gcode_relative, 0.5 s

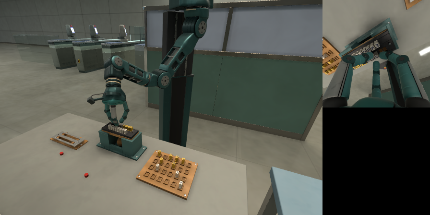R 305 -472 126, 0 0 -100, -97 24 0, 18, tips 0 -17 152, 15 9 152, -15 8 152. Base. Camera 938 -493 486, -85 30 -43, 33 94 2

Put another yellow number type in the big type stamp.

G91 G1 X0.0 Y-0.1 Z13.3
